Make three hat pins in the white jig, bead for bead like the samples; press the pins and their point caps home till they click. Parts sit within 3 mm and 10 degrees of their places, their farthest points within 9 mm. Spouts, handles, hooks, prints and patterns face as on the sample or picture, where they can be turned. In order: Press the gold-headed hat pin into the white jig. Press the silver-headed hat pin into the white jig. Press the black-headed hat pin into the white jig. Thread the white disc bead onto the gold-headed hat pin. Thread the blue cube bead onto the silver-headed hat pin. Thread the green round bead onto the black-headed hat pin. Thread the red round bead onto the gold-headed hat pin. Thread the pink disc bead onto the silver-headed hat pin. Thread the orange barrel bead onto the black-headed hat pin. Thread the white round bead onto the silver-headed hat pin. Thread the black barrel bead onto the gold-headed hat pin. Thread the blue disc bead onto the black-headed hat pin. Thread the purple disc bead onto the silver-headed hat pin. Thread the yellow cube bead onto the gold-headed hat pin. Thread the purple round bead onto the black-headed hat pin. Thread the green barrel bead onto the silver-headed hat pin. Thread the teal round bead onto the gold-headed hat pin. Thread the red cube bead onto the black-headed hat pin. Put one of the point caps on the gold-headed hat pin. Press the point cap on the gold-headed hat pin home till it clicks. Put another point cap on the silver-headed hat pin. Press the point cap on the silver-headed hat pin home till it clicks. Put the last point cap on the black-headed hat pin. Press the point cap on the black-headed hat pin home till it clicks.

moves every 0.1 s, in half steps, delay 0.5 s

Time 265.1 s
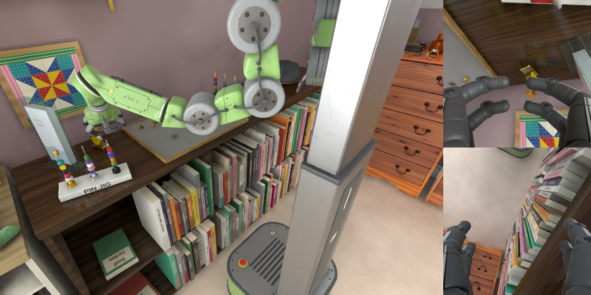C533 R617613557501600500407500536126t518426647i518574647m482574647r482426647e594569486 L396600440472583549413500450020t518518630i518482630m482482630r482517630e487570403

L525534604497500496500
L522532606496500498500
L518532604496500498500
L516530599496500498500
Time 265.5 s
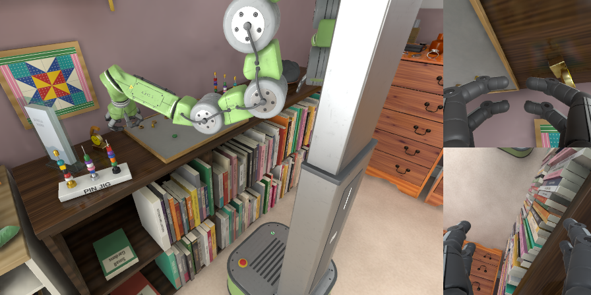C533 R617613557501600500407500536126t518426647i518574647m482574647r482426647e594569486 L403608461474585546413500450020t518518630i518482630m482482630r482518630e491573409

L514526589
L511520568498500499500
L508514546
L505504522
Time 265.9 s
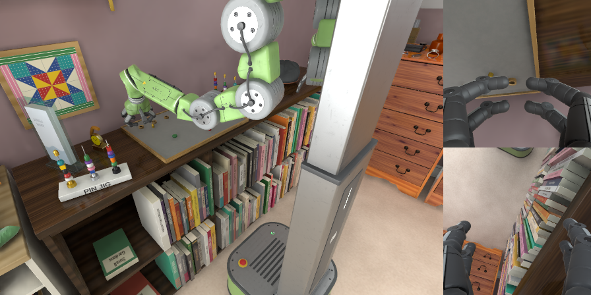C533 R617613557500600500407500536126t518426647i518574647m482574647r482426647e594569486 L409615483475587543413500450020t518518630i518482630m482482630r482518630e490573417

L500500504
hold
hold
hold
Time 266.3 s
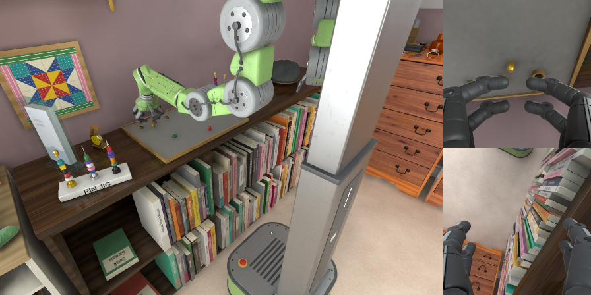C533 R617614558500600500407500536126t518426647i518574647m482574647r482426647e594569486 L412621503476588540413500450020t518518630i518482630m482482630r482518630e485571428

hold
hold
L500500496
hold
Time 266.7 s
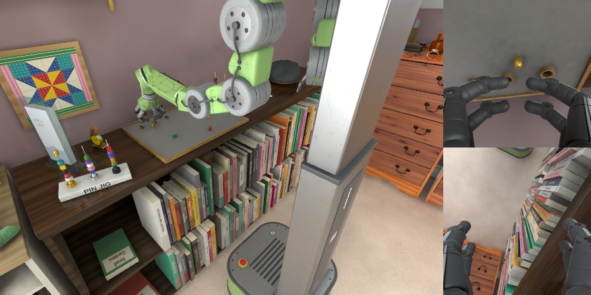C533 R617613557500600500407500536126t518426647i518574647m482574647r482426647e594569486 L412622505476588541413500450020t518518630i518482630m482482630r482518630e485571429

hold
hold
L502516496
L504532495
L504538495
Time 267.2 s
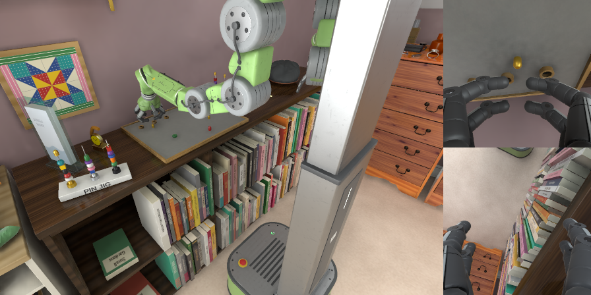C533 R617614558500600500407500536126t518426647i518574647m482574647r482426647e594569486 L412622505476588541413500450020t518518630i518482630m482482630r482518630e485571428

L502532496
L499520497
hold
L501498498
Lt500497500i500502500m500502500r500498500
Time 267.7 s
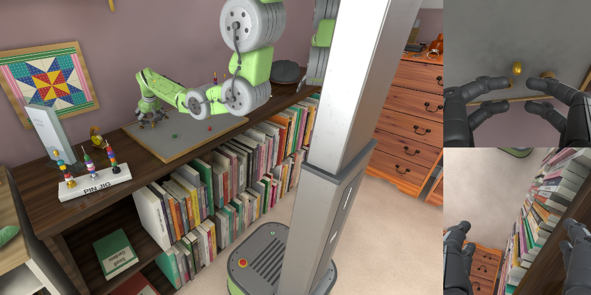C533 R617614558500600500407500536126t518426647i518574647m482574647r482426647e594569486 L412626504476588541413500450020t518518630i518482630m482482630r482518630e486572428

Lt500495500i500505500m500505500r500496500
hold
Lt500496500i500505500m500505500r500496500
Li500505500m500505500r500496500
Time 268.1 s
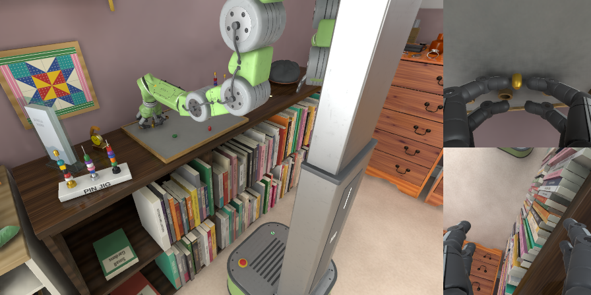C533 R617613558500600500407500536126t518426647i518574647m482574647r482426647e594569486 L412630504476588541413500450020t518518630i518482630m482482630r482518630e486573428

Lt500502500i500500501r500496500
Li500499500m500505500r500496500
Lm500505501r500496501
Lm500505500r500496500
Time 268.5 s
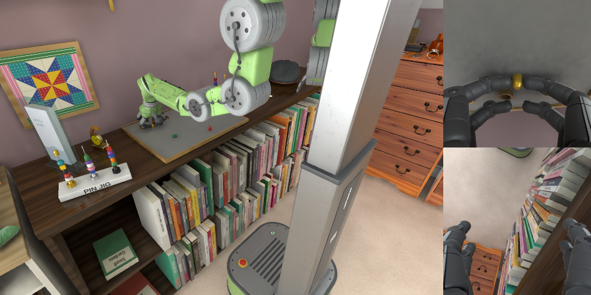C533 R617613558500600500407500536126t518426647i518574647m482574647r482426647e594569486 L412630504476588541413500450012t518513630i518486630m482486630r482515630e486573428

Lm500504500r500495500
Lt500498500i500501499m500501499r500499499
Lt500496499i500505498m500504498r500496498
Lt500497500i500502500m500502500r500497500
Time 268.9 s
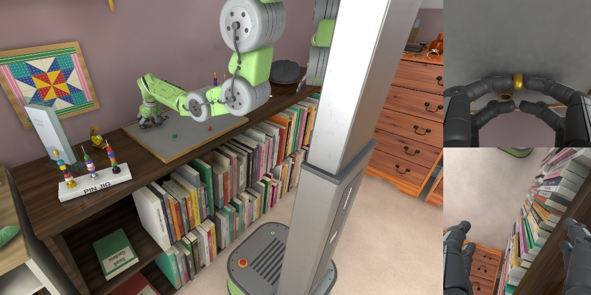C533 R617613558500600500407500536126t518426647i518574647m482574647r482426647e594569486 L412630504476588541413500450012t518515631i518487631m482491630r482511630e486573428

Lt500499500i500500501m500501500r500499500
Lt500498499i500502499m500504498r500497498
Lt500496497i500506496m500507495r500494495
Lr500494496
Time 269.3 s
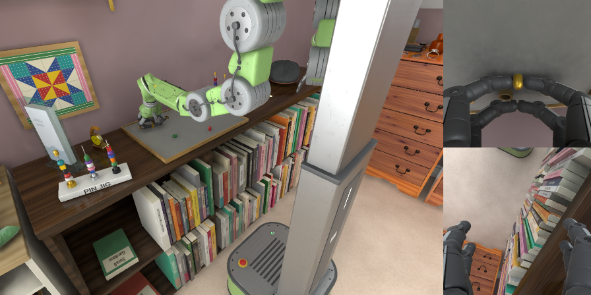C533 R617613558500600500407500536126t518426647i518574647m482574647r482426647e594569486 L412630504476588541413500450012t518514631i518486630m482494631r482508631e486573428

Lt500495498i500506497m500507496r500493496
hold
hold
L499480488
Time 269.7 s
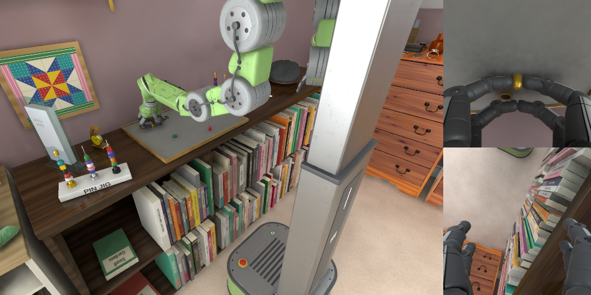C533 R617613558500600500407500536126t518426647i518574647m482574647r482426647e594569486 L412630504476588541413500450010t518513630i518487631m482495631r482507631e486573428

L494462475
L489450454
L485452435
L480454417
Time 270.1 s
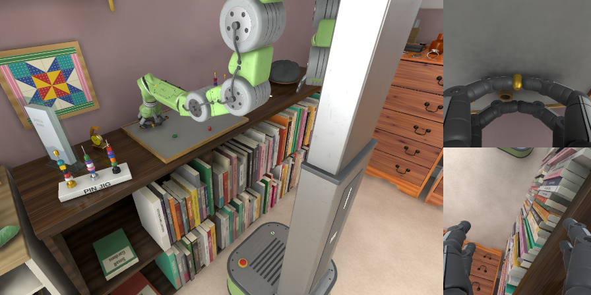C533 R617613558500600500407500536126t518426647i518574647m482574647r482426647e594569486 L412630504476588541413500450008t518512630i518488630m482495630r482507630e486573428

L477456406
L475458401
L472460397
L473462396
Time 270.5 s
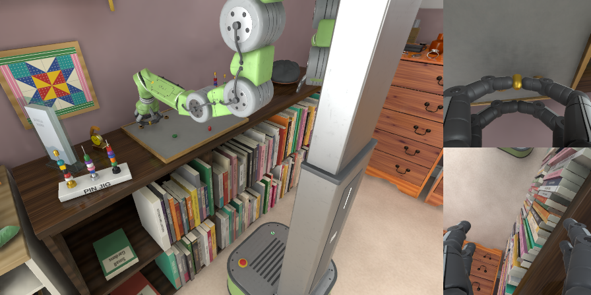C533 R617614558500600500407500536126t518426647i518574647m482574647r482426647e594569486 L410621496476588541413500450008t518511630i518488630m482495630r482507630e487573424

L473460396
L475458396
L475458396
L475460396
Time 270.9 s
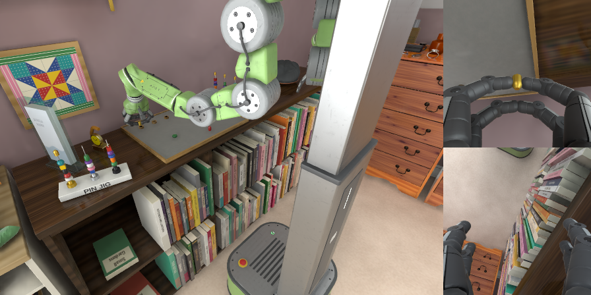C533 R617613557500600500407500536126t518426647i518574647m482574647r482426647e594569486 L406614479476588541413500450008t518511630i518488630m482495630r482507630e488572418

L473460396
L473460396
L474460398
L474462398
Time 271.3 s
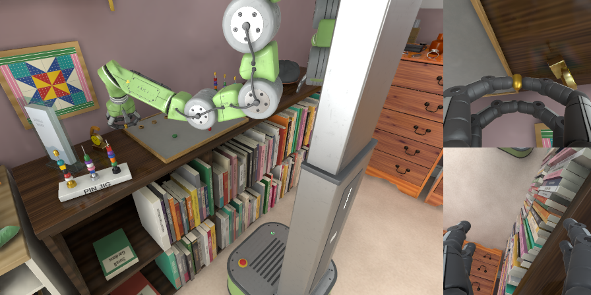C533 R617613557500600500407500536126t518426647i518574647m482574647r482426647e594569486 L400606458476588541413500450008t518511630i518488630m482495630r482507630e487570411

L474460398
L477466402
L480474410
L486490433
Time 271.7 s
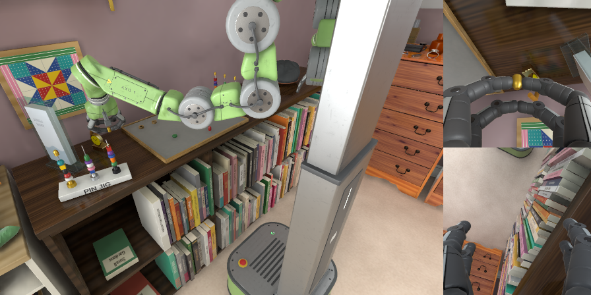C533 R617613557500600500407500536126t518426647i518574647m482574647r482426647e594569486 L394598437476588541413500450008t518511630i518488630m482495630r482507630e483566404

L491502455498500499500
L497506479
hold
hold
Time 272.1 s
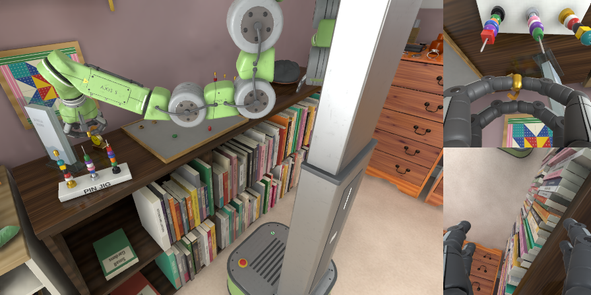C533 R617613557500600500407500536126t518426647i518574647m482574647r482426647e594569486 L389591417476588541413500450008t518511630i518488630m482495630r482507630e477561398

hold
hold
hold
hold
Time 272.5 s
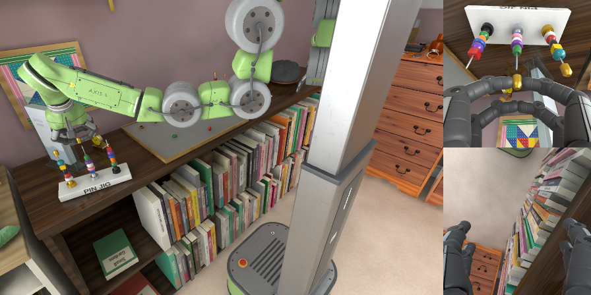C533 R616613557500600500407500536126t518426647i518574647m482574647r482426647e594569486 L387591409477588541413500450008t518511630i518488630m482495630r482507630e474559394

L504498502
hold
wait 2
L501506498
L502514496
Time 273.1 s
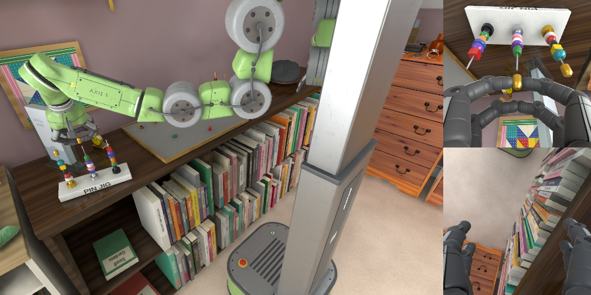C533 R617613557500600500407500536126t518426647i518574647m482574647r482426647e594569486 L387591409477588540413500450008t518511630i518488630m482495630r482507630e474559394

L502516496
L501514498
L501512498
L503512499
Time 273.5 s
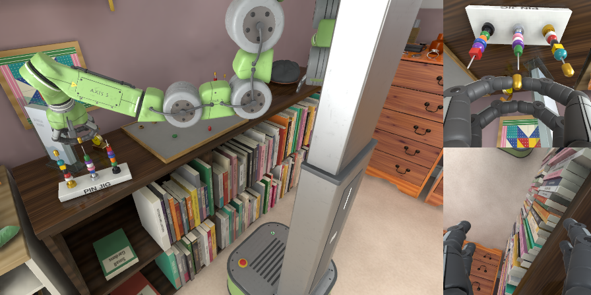C533 R617613557500600500407500536126t518426647i518574647m482574647r482426647e594569486 L387591409477588540413500450008t518511630i518488630m482495630r482507630e475559394

hold
hold
hold
hold
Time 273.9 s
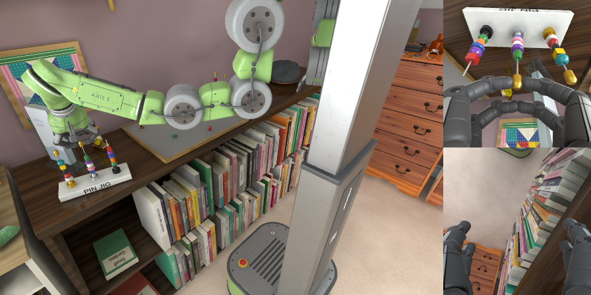C533 R617613557500600500407500536126t518426647i518574647m482574647r482426647e594569486 L387594409477588540413500450008t518511630i518488630m482495630r482507630e475560394

Lt500497499i500505498m500505498r500495498
Lt500499499i500502499m500502499r500498499
Lt500501500i500499500m500499500r500501500
Lt500501500
Lt500502500i500498500m500498500r500502500
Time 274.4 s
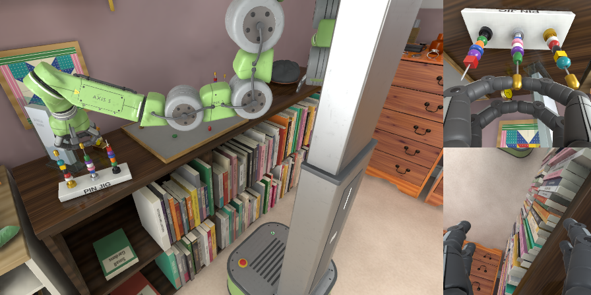C533 R617613557500600500407500536126t518426647i518574647m482574647r482426647e594569486 L387595409477588540413500450008t518511630i518488630m482495630r482507630e475561394

Lt500503500i500498500m500498500r500502500
Lt500505500i500495500m500493500r500507500
Lt500503500i500496500m500491500r500507500
Lt500501500i500498500m500492500
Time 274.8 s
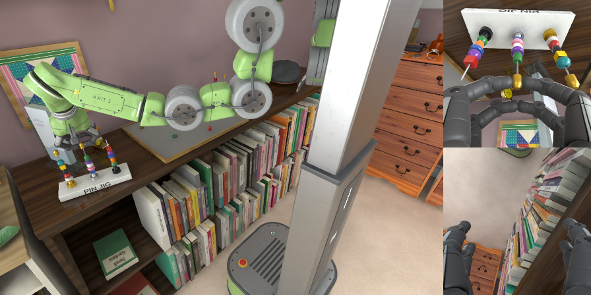C533 R617613557500600500407500536126t518426647i518574647m482574647r482426647e594569486 L387595409477588540413500450010t518513631i518486630m482494631r482508630e475561394

Li500501500
L503498499502500501500
L503488499509500504500
L503478499517500511500t501500500
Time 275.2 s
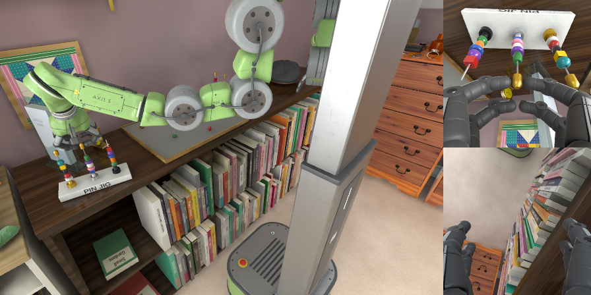C533 R617613557500600500407500536126t518426647i518574647m482574647r482426647e594569486 L387595409477588540413500450019t518517631i518483630m482489631r482513630e475561394

L504474497521500512500
L504478497521500512500
L503484499
L503494499505500503500
